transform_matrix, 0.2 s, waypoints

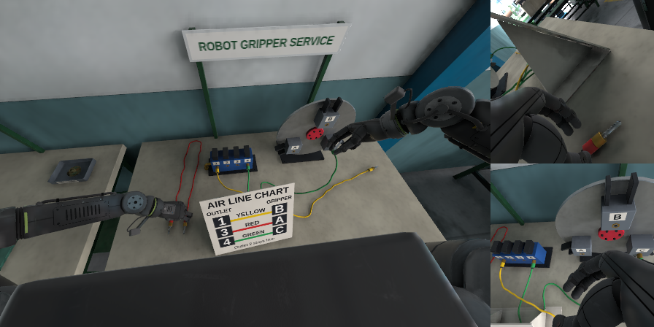R 366 -283 345, -27 71 -65, 83 -17 -53, 27, tips 13 19 104, 20 59 106, 5 59 105, -8 34 55, -18 33 50. L 307 220 46, 1 0 -100, 7 100 0, 27, tips 12 -20 104, 20 -59 105, 5 -59 105, -8 -33 55, -18 -33 50. Base. Camera 121 -9 702, 53 -6 -84, -12 -99 0
right matrix: 0.488 0.830 -0.269 0.366 0.680 -0.169 0.713 -0.283 0.547 -0.531 -0.647 0.345; gripper: 0.027; thumb: 0.013 0.019 0.104; index: 0.020 0.059 0.106; middle: 0.005 0.059 0.105; ring: -0.008 0.034 0.055; little: -0.018 0.033 0.050
left matrix: -0.998 0.069 0.014 0.307 0.069 0.998 -0.001 0.220 -0.014 0.000 -1.000 0.046; gripper: 0.027; thumb: 0.012 -0.020 0.104; index: 0.020 -0.059 0.105; middle: 0.005 -0.059 0.105; ring: -0.008 -0.033 0.055; little: -0.018 -0.033 0.050
base: 0.000 0.000 0.000

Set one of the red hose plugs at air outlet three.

right matrix: 0.488 0.830 -0.269 0.367 0.680 -0.169 0.714 -0.283 0.547 -0.531 -0.647 0.345; index: 0.019 0.060 0.105; ring: -0.008 0.034 0.054
left matrix: -0.998 0.069 0.004 0.305 0.069 0.998 0.001 0.220 -0.004 0.001 -1.000 0.017; thumb: 0.013 -0.019 0.104; index: 0.019 -0.060 0.105; middle: 0.005 -0.060 0.105
